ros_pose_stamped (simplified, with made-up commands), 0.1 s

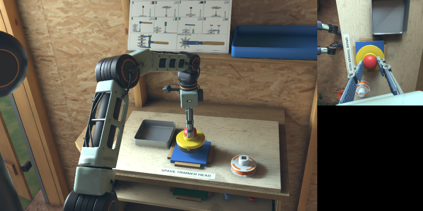R 624 46 141, 0 0 -100, 87 49 0, 46. Camera -363 -487 940, 71 48 -52, 52 -85 -8
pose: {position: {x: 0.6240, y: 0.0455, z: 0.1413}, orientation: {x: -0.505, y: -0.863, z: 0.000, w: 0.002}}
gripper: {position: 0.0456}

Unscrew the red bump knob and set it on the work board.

pose: {position: {x: 0.6252, y: 0.0453, z: 0.1411}, orientation: {x: -0.286, y: -0.958, z: 0.000, w: -0.003}}
gripper: {position: 0.0345}
